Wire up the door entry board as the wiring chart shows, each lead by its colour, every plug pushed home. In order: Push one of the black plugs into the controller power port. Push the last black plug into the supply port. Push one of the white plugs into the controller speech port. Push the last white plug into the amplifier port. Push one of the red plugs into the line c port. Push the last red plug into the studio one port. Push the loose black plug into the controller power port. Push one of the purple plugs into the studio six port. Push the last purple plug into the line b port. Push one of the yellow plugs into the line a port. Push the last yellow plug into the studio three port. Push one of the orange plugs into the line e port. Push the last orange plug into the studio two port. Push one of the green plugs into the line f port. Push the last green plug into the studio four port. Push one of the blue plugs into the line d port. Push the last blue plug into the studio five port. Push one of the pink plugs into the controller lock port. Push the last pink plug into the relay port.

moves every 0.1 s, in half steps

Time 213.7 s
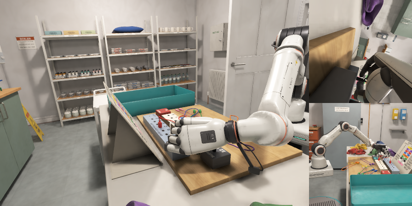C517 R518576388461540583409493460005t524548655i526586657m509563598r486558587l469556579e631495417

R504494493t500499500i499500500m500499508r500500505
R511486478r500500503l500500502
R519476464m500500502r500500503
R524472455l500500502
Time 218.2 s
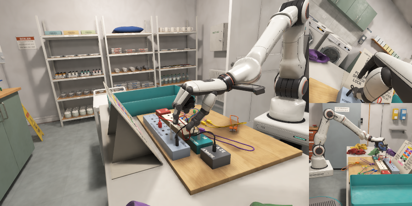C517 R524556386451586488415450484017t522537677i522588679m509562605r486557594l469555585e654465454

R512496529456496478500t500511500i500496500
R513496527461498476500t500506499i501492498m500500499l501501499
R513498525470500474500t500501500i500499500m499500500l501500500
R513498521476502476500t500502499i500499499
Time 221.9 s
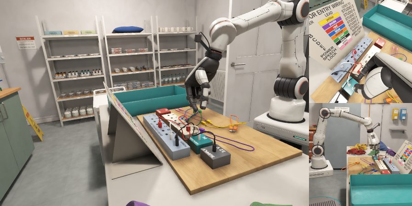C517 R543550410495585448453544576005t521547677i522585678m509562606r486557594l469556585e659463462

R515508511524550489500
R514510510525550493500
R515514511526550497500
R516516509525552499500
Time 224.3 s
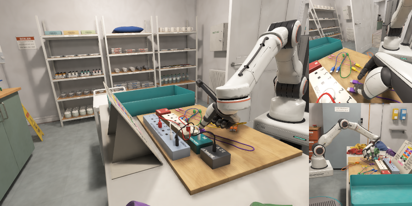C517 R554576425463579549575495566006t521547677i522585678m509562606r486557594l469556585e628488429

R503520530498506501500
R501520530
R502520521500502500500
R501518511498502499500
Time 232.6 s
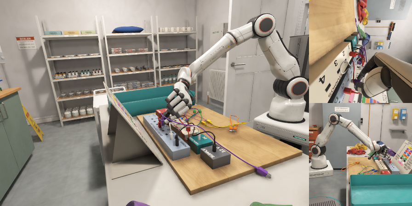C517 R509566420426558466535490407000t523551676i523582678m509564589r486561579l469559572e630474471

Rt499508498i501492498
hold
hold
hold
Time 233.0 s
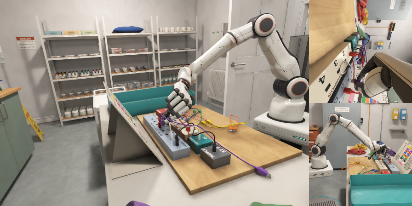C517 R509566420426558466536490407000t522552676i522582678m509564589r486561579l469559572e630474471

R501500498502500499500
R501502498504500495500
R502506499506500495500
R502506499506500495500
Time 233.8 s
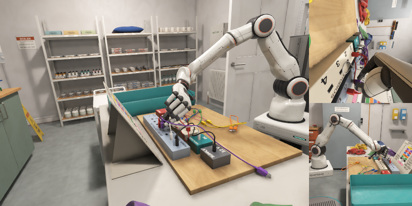C517 R509569420428562468535493407000t521552676i522582679m509564589r486561579l469559572e629475470

R502506501
R502508501t501509498i502489497l501500501
R502508501t502511497i502487496
Rt503513496i502485495
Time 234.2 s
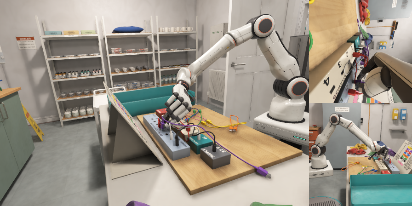C517 R509570420428562468535493407000t519552676i522582678m509564589r486561580l469559572e628475470

Rt504515495i503484494
Rt504517495i503482494
Rt504523492i504477491
R499510502497500497500t506534486i506466484m500500501
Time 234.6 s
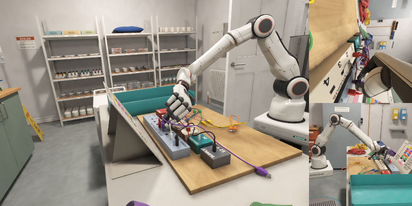C517 R509570420428562468535492407000t518553676i523581678m509564589r486561580l469559572e628475470

R499518504491500495500t507537484i507463482
R499526504
R498532501i507462482
R496536501t510535485m500500499
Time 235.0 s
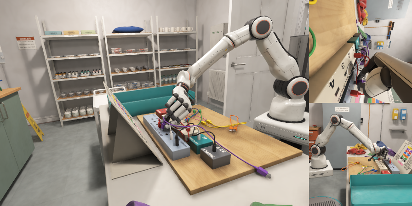C517 R510572420429561465535487407000t511556674i523582678m510564590r486561580l469559572e626477471

R494536500
R492532500
R492520500
R492508500
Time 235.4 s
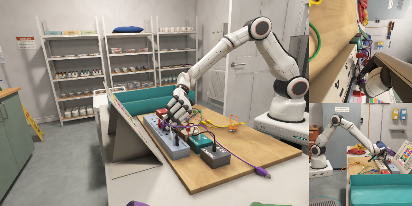C517 R510574420429561465535487407000t507558673i523580678m510564589r486561580l469559572e625477471

R494498498
R494496498
hold
hold
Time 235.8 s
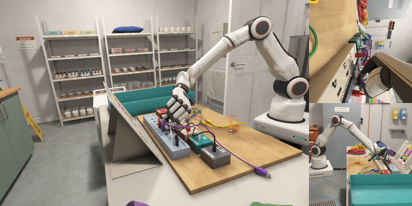C517 R510574420430562465535488407000t506557673i524576677m510564589r486561580l469559572e626477471

hold
R498494501t519531489i505470486
R498486501t518528490i504473487
R498480499t518527492i504475489
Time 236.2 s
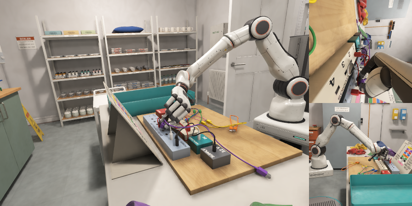C517 R509572420429562466535488407000t505556673i525575677m510564589r486561580l469559572e626477471

R502478499t518521494i502481492r500500499l500501499
R502476499t510504500i499499500m500501499r500501498
R502478501t511500501i499503501
R502486501r499500500
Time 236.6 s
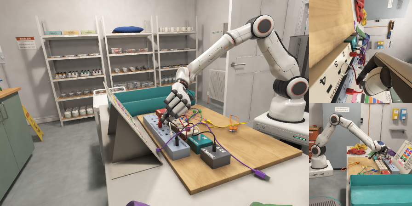C517 R509568420429562466535488407000t510564672i525566674m510565588r486562578l468560571e628475471

Rm500499501
Rl501499501
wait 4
R502496499
hold
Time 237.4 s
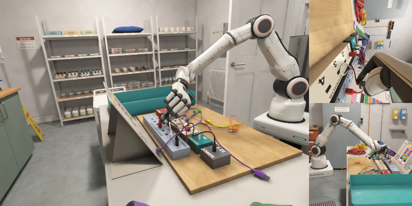C517 R509567420429562466535488407000t510564672i525566673m510564589r485562579l469559572e628475471

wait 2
Rt511500501i499503502m500500501r500499501l500500501
Rt510492503i498511504m500500503r501497504l501500504
Rt509484504i497520504m499498509r500499507l501497509
Rt508482504i496523504m499498514r500498508l502497510
Rt509485503i497517503r500499505l501498507
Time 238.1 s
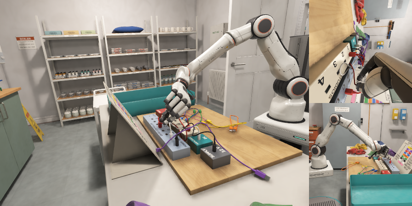C517 R509567420429562466535488407001t518550676i523583677m509562599r486559587l469556580e628475471

Rm500500507r500500503l501499504
Rr500500503
Rt501500500m500500501r500500503
R506494502
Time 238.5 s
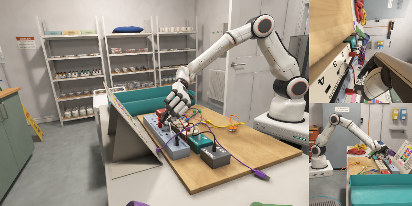C517 R509567420429562465535488407010t521544677i522589678m509562606r486558591l470555584e628475471

R513486506r500499502
R520474510
R528466513
R531462516
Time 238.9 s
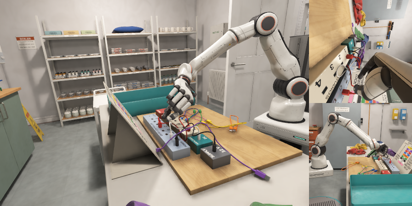C517 R513562422429562465535488407010t521544677i522589678m509562606r486557593l470555584e633472472

R531466516r500500501
R526470512
R519478508
R511486505
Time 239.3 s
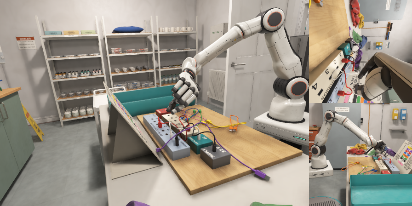C517 R518556424429562466535488407010t521544677i522589678m509562606r486557594l470555585e640469472

Ri501500500m499500500
R502498501
hold
hold
R507498496505492506500t500502499i500498499
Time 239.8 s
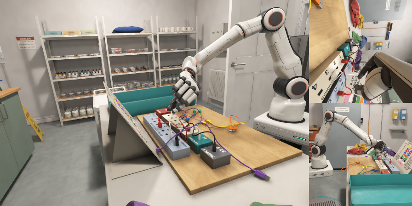C517 R519556425429562465535488407010t521544677i523589678m508562606r486557594l470555585e640469472

R514498490510484514500t501509498i501491498m500500497r500500498l500501498
R518498482514476521500t500502500i500498500m500500499r500499500l500501500
R521498479517470526500t500508498i501492498m500500498r500500498l500500498
R524498476520466531500t499497501i499503501m500500502r500500501l500499501
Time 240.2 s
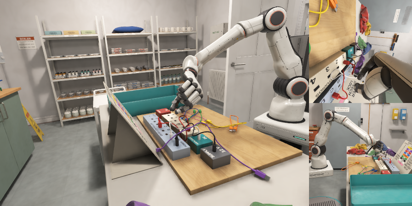C517 R522555421427555459551504414001t522550675i524583677m508562604r486557593l470556584e642468471

R527498475521462534500t500502500i500498500m500500501r500501500l501500500
R527498475521460534500t501508498i501492498m500500496r500501497l501501497
R527496475521458534500t500497501i499503501m500500501r500500501l500500501
R527496475521458534500
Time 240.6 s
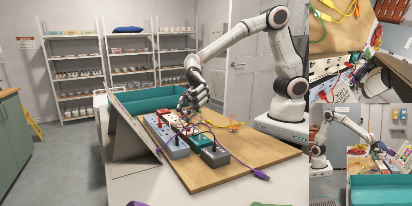C517 R527555415427544447567529432000t522555674i524577676m508562602r486558591l470556582e644467470

R525496474520458536500t499493502
R525498474519456535500
R524498476519456533500l501500500
R522498475519458535500
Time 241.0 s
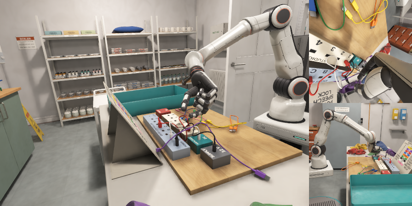C517 R534554408439533428572560466005t521547677i523585678m508562606r486557594l469555585e645467468

R523498474517456534500
R525498474517456534500
R522496475517456534500
R522496475517456534500
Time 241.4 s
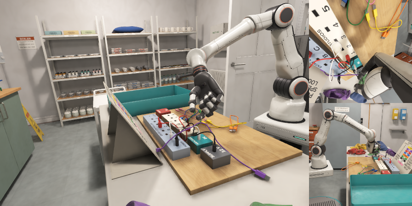C517 R539553402454528416561579494005t521547677i523585678m508562606r486557594l470555585e646466466

R520496475515456534500
R520498475515456534500
R520498475515454534500
R521498473513454531500
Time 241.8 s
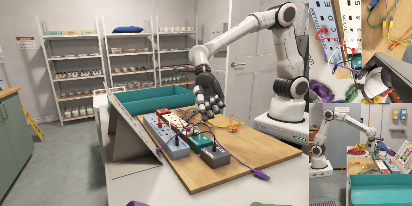C517 R546553395482530406530592524005t521547677i523585678m508562606r486557594l470555585e647466464

R521498473513454531500
R523498474513454533500
R521498473513454533500
R521498471513454531500
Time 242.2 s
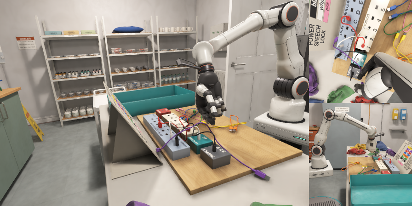C517 R551554389507538408495593538005t521547677i523585678m508562606r486557594l470555585e648466462

R521498471513452531500
R521498471511452531500
R521500471511452531500
R521502471512452529500
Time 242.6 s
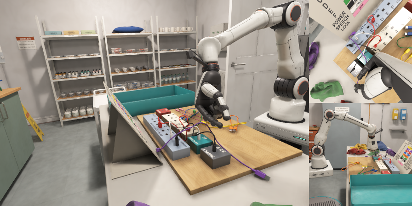C517 R557555383530551419459583537005t521547677i523585678m508562606r486557594l470555585e649466460

R522500469512452529500
R522502469512452529500
R525502468510452528500
R525502468510450528500
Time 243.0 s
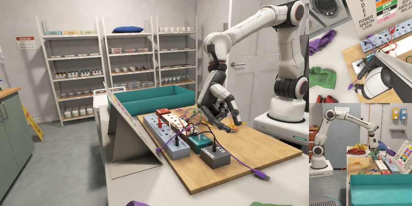C517 R563556377545566439431568523005t521547677i523585678m508562606r486557594l470555585e649466457

R525504468512450529500
R525506468513450527500
R526506468511450524500
R527508466511448524500
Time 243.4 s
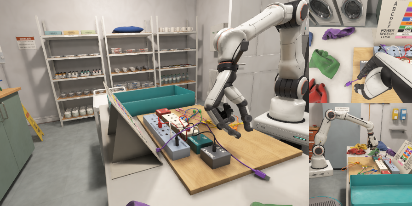C517 R568559371549580466414551497005t521547677i523585678m508562606r486557594l470555585e650467453

R529510467511450524500
R529510467511450524500
R530510470510450522500
R528514471511450520500
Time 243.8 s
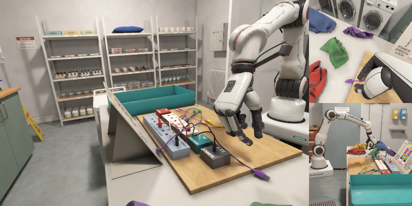C517 R574562365542591492413537466005t521547677i523585678m508562606r486557594l470555585e652467450

R527518473511452520500
R527524475509460517500
R520530481508468515500
R516536490503478509500
